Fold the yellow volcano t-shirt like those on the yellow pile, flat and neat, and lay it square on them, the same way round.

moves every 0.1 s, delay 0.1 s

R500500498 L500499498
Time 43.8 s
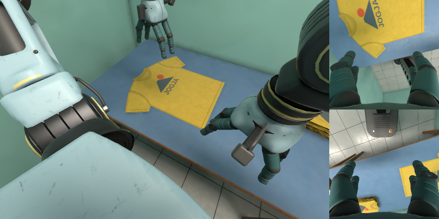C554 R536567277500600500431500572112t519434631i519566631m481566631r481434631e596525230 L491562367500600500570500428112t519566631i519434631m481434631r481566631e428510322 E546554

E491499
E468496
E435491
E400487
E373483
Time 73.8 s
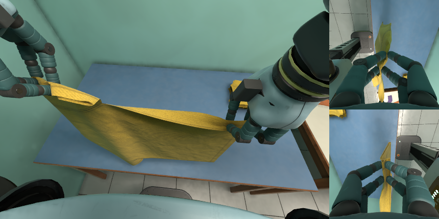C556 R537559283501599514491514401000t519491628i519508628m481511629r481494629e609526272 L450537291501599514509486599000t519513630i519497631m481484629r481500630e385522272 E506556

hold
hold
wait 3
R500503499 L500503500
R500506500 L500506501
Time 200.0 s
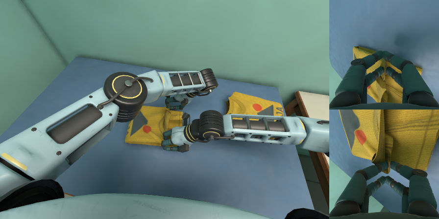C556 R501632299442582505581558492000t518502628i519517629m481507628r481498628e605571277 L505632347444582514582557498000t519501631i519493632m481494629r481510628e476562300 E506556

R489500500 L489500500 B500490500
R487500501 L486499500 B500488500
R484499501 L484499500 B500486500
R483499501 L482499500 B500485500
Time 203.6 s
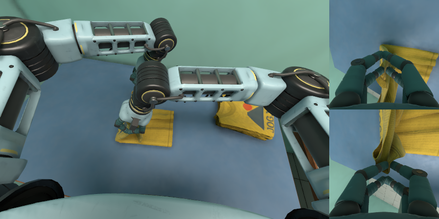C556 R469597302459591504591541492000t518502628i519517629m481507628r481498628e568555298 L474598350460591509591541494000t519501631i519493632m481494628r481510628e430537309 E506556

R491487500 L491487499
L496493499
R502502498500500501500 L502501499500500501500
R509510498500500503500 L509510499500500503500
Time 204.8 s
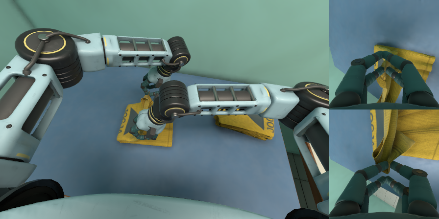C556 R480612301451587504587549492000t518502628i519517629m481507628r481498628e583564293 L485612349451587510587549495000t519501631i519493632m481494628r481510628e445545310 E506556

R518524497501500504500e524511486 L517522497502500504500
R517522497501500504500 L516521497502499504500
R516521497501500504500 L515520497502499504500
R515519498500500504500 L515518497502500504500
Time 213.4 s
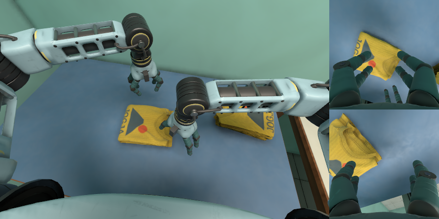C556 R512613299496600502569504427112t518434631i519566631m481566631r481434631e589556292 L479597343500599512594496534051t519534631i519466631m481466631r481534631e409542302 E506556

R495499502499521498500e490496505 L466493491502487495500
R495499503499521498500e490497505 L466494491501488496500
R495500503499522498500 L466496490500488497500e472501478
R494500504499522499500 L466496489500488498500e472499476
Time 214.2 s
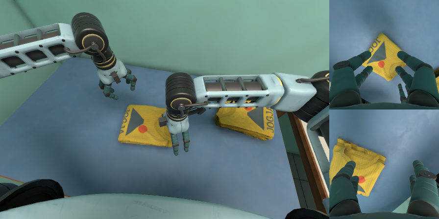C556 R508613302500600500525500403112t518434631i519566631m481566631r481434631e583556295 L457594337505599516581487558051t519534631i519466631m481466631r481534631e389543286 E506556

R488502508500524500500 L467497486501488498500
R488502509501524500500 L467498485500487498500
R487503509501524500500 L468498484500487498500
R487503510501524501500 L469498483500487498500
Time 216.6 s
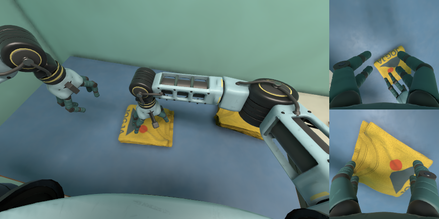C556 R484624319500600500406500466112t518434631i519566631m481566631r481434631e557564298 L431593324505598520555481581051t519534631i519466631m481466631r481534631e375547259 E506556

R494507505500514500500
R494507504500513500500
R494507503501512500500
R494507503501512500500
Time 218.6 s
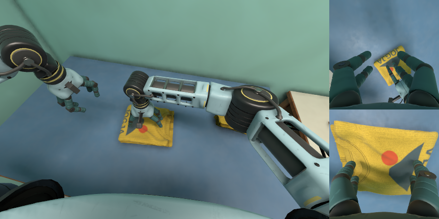C556 R479630323500600500400500502112t518434631i519566631m481566631r481434631e551567296 L431593325505598520555481581051t519534631i519466631m481466631r481534631e375547259 E506556

hold
R501501499
R501503499
R501505499
R501507499
R501509498
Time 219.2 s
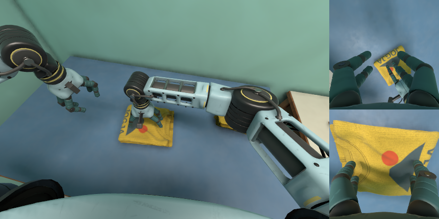C556 R479632323500600500400500502112t518434631i519566631m481566631r481434631e551568296 L431593325505598520555481581051t519534631i519466631m481466631r481534631e375547259 E506556

R501510498
R501511498
R501511499
R501511499
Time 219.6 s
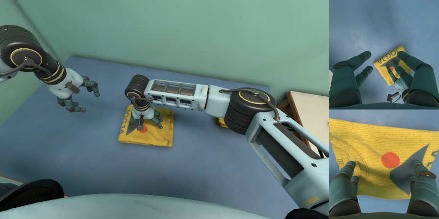C556 R479635323500600500400500502112t518434631i519566631m481566631r481434631e550569296 L431593325505598520555481581051t519534631i519466631m481466631r481534631e375547259 E506556

R501510499
R501509499
R501509499
R501508499
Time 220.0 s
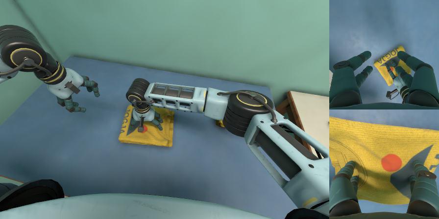C556 R479639323500600500400500502112t518434631i519566631m481566631r481434631e550571295 L431593325505598520555481581051t519534631i519466631m481466631r481534631e375547259 E506556

R501506499
hold
Ri500499500
R501501499
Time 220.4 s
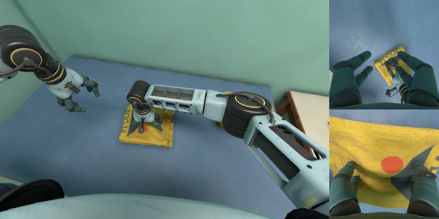C556 R479640323500600500400500502112t518434631i519567631m481566631r481434631e549571295 L431593325505598520555481581051t519534631i519466631m481466631r481534631e375547259 E506556

Rt501499500
Ri500499500
hold
Ri500498500
R501502499
R501502498501499501500
R501502498501497501500t500501500
R502502497500495501500
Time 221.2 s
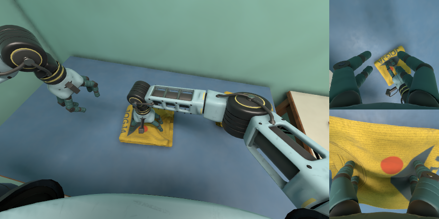C556 R479641323499600500400499501112t519433631i519566630m481566631r481434631e550572295 L431593325505598520555481581051t519534631i519466631m481466631r481534631e375547259 E506556

R503501496500493500500
R504501495500491500500i500498501
R505501494500488500500t499501500
R505501493500487500500
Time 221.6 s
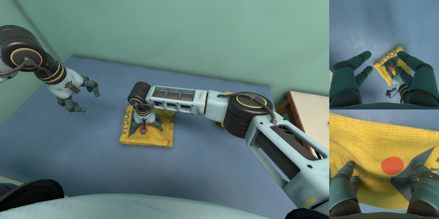C556 R480641322499600500400499492112t519434631i519567630m481566631r481434631e551572295 L431593325505598520555481581051t519534631i519466631m481466631r481534631e375547259 E506556

R505501493500485500500i500497502
R505501492500484500500i500497502
R505501492500483500500
R506501491500482500500
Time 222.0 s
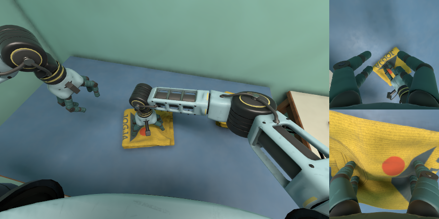C556 R481641320499600499403499475112t518435631i519567631m481566631r481434631e553571295 L431593325505598520555481581051t519534631i519466631m481466631r481534631e375547259 E506556

R506501491500481500500
R506501491501480500500t500499500
R506501491501480500500i500496501
R506501491501480500500i500496502
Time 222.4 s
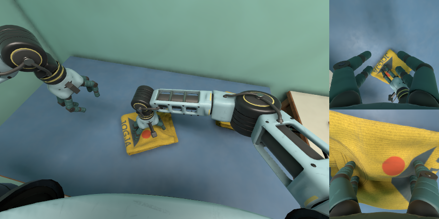C556 R482641317498600499411498455112t518434631i519567631m481566631r481434631e555571296 L431593325505598520555481581051t519534631i519466631m481466631r481534631e375547259 E506556

R506501491500481499500t501500501i500496502
R506501491500481499500
R506501492500482499500
R506501492500483500500i500496501
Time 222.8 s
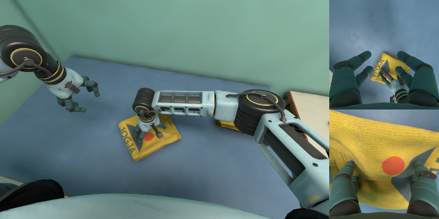C556 R484641315499600499422499438112t519433632i519567631m481566631r481434631e557570296 L431593325505598520555481581051t519534631i519466631m481466631r481534631e375547259 E506556

R506501493500484500500t500501500
R505501493500485500500i500496501
R504501494501487500500
R504501494501488500500
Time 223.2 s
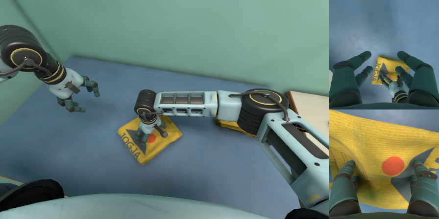C556 R485641313499600499433498426112t519434631i519565631m481566631r481434631e559570296 L431593325505598520555481581051t519534631i519466631m481466631r481534631e375547259 E506556

R504501495501490499500t499501500
R503501496500492499500
hold
R502501498i500498501
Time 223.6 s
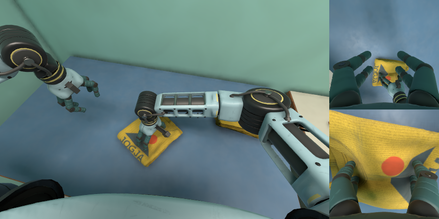C556 R486641312499600499440499420112t518434631i519565631m481566631r481434631e559569296 L431593325505598520555481581051t519534631i519466631m481466631r481534631e375547259 E506556

hold
hold
hold
hold
Ri500498500
hold
hold
Ri500499501
hold
Rt501500500
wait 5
Ri500499500
hold
R502501498501499500500t499500500
R502501497501497500500
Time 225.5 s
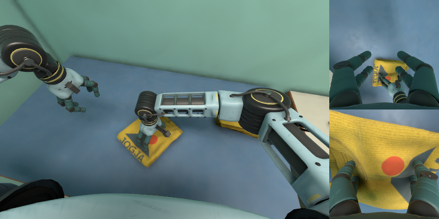C556 R486641312499600499441499419112t519434631i519566631m481566631r481434631e559569296 L431593325505598520555481581051t519534631i519466631m481466631r481534631e375547259 E506556

R503501496501495500500
R503501495500493500500
R504501495500491500500
R504501494500490500500
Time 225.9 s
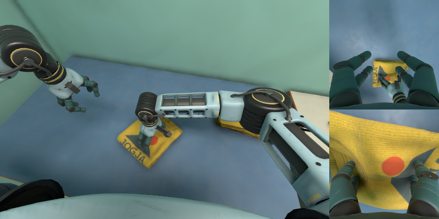C556 R486641311499600499446498416112t518433631i519566631m481566631r481434631e560569296 L431593325505598520555481581051t519534631i519466631m481466631r481534631e375547259 E506556

R505501493501489500500t500501500
R505501492501488500500
R505501492500486500500i500498501
R505501491500485500500t501501501
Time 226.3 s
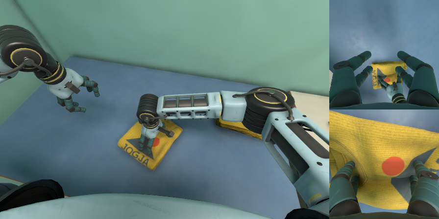C556 R488641309499600499457499410112t518433630i519567631m481566631r481434631e562569296 L431593325505598520555481581051t519534631i519466631m481466631r481534631e375547259 E506556

R505501491500484500500
R505501490501484500500
R506501490501483500500t500502501
R506501489500482500500
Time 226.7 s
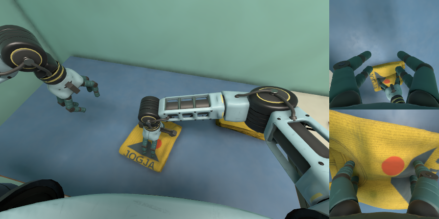C556 R489641306500600499474499403112t519433631i519566631m481566631r481434631e563568297 L431593325505598520555481581051t519534631i519466631m481466631r481534631e375547259 E506556

R506501489500481500500
R506501489500480500500
R506501489500479500500
R506501489500479500500
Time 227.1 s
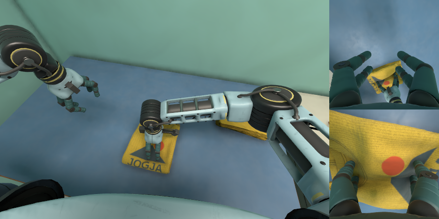C556 R490641303500600499495499400112t519433631i519566631m481566631r481434631e564567297 L431593325505598520555481581051t519534631i519466631m481466631r481534631e375547259 E506556

R506501489500478500500t499502500i500497501
R505501489501478500500
R505501489501478500500
R505501488500477500500t500502501i500498501
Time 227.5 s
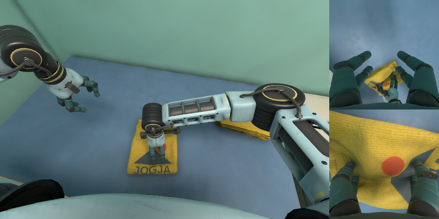C556 R492641300500600499519499402112t518434631i519565631m481566631r481434631e566566297 L431593325505598520555481581051t519534631i519466631m481466631r481534631e375547259 E506556

R506501489500477500500
R506501489500477500500
R506501489500477500500i500499501
R505501489500477500500
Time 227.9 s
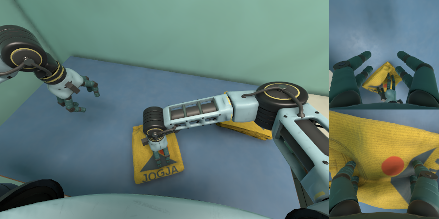C556 R493641297501600499543498410112t519435631i519565631m481566631r481434631e566565297 L431593325505598520555481581051t519534631i519466631m481466631r481534631e375547259 E506556

R505501489500477500500t500501500
R504501490500478501500
R504501490500478501500t499500500
R504501491500478501500
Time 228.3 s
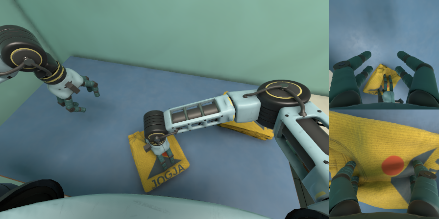C556 R494641294501600499564498423112t519435631i519566632m481566631r481434631e567564297 L431593325505598520555481581051t519534631i519466631m481466631r481534631e375547259 E506556

R505501491500478500500
R505501491500479500500
R504501492500480500500t500500501i500499500
R503501492500481501500
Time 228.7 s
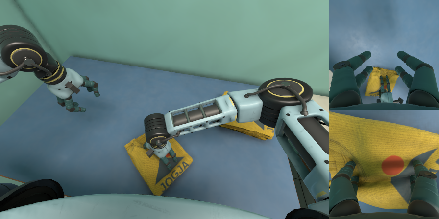C556 R495641291502600499580498440112t518434631i519566631m481566631r481434631e567563298 L431593325505598520555481581051t519534631i519466631m481466631r481534631e375547259 E506556

R503501492500481501500t501501501
R503501492500482501500
R503501493500483500500
R503501494500484500500
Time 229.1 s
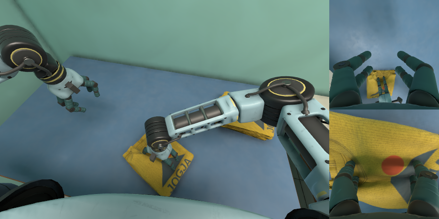C556 R496641289501600499590499457112t519434632i519566631m481566631r481434631e567562298 L431593325505598520555481581051t519534631i519466631m481466631r481534631e375547259 E506556

R503501494500485500500t500501500
R503501494500486500500
R502501495500487500500
R502501495500489500500t499501500
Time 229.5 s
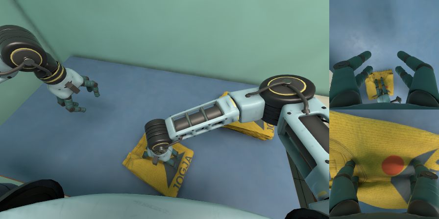C556 R496641287502600500596498472112t519434631i519566631m481566631r481434631e567561298 L431593325505598520555481581051t519534631i519466631m481466631r481534631e375547259 E506556

R502501496500490501500
R502501496500491501500
R502501497500492500500t499501500i500498501
hold
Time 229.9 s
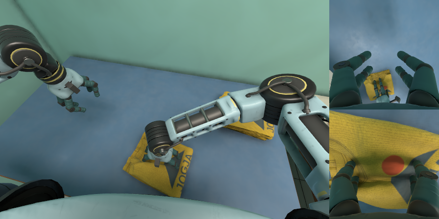C556 R496641286501600500598499481112t518434631i519567631m481566631r481434631e567561298 L431593325505598520555481581051t519534631i519466631m481466631r481534631e375547259 E506556

R502501499500497500500
Rt500501500
hold
R501501499
hold
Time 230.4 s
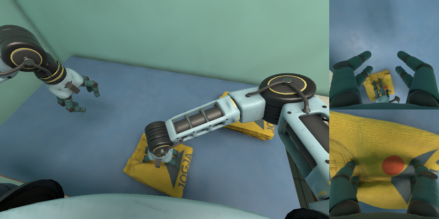C556 R497641286502600500599498484112t518434631i519566631m481566631r481434631e567560298 L431593325505598520555481581051t519534631i519466631m481466631r481534631e375547259 E506556

R501501500
B499500500
R502501502t500500501 B498500499
R502501503i500497501 B497501499
R502501504 B496501499
R502501505 B495501499
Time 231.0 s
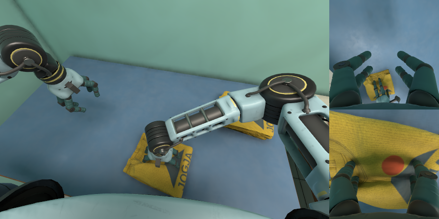C556 R497641287502600500599498484112t518434631i519566631m481566631r481434631e567560298 L431593325505598520555481581051t519534631i519466631m481466631r481534631e375547259 E506556

R502501506500499501500t501500500 B494501498
R503501507 B493502498
R503501508 B492502497
R503501509500499500500 B491502497
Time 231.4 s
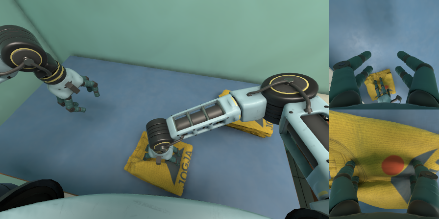C556 R497641289501600500599499484112t519434631i519566631m481566631r481434631e568560298 L431593325505598520555481581051t519534631i519466631m481466631r481534631e375547259 E506556

R503501511 B490502497
R503501512t499501500 B489503497
R503501512500499501500 B489503497
R503501513 B488503497
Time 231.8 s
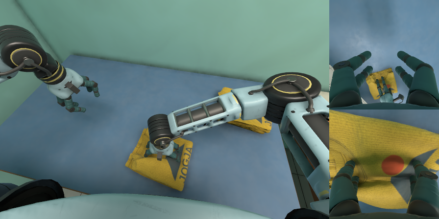C556 R498641293502600500599498485112t519434631i519566631m481566631r481434631e568560297 L431593325505598520555481581051t519534631i519466631m481466631r481534631e375547259 E506556

R504501514 B488503496
R504501515500499500500 B487503496
R504501516 B486503496
R504501517500499500500 B485503496
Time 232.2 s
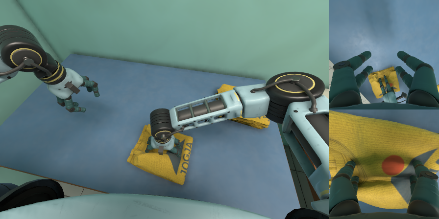C556 R499641298502600500599498486112t519434631i519566631m481566631r481434631e569559297 L431593325505598520555481581051t519534631i519466631m481466631r481534631e375547258 E506556

R504501517500499501500 B485504495
R504501518500499501500 B484504495
R504501519 B484504495
R504501519500499500500 B483504495
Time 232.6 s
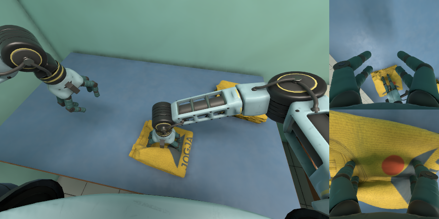C556 R500641304502600500599498488112t519434631i519566631m481566631r481434631e570559297 L431593325505598520555481581051t519534631i519466631m481466631r481534631e375547258 E506556

R505501519 B483504495
R504501520500498500500 B483504495
R504501520 B483504495
R504501521 B482504494
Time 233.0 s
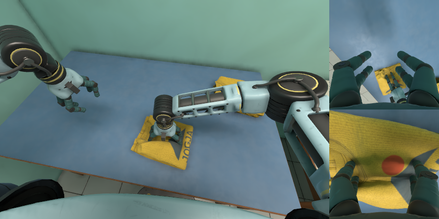C556 R501641311502600500599498489112t519434631i519566631m481566631r481434631e570559297 L431593325505598520555481581051t519534631i519466631m481466631r481534631e375547259 E506556

R504501521500499501500 B482504494
R504501520 B482504495
R504501520500498501500 B482505495
R504501521 B482505495
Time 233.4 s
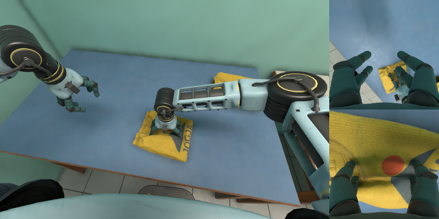C556 R502641318502600500600498490112t519434631i519566631m481566631r481434631e569559297 L431593325505598520555481581051t519534631i519466631m481466631r481534631e375547258 E506556

R504501521 B482504494
R503501521500499500500 B483504495
R504501520 B483504495
R504501520500499501500 B483504495
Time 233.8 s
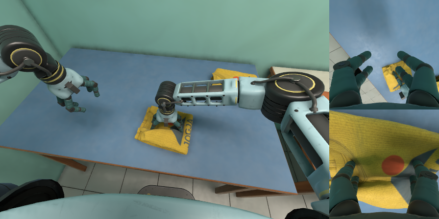C556 R503641325502600500600498492112t518434631i519566631m481566631r481434631e568559297 L431593325505598520555481581051t519534631i519466631m481466631r481534631e375547259 E506556

R503501520500499501500 B483504494
R503501519500498501500 B483504495
R503501519 B484504495
R503501519 B484504495
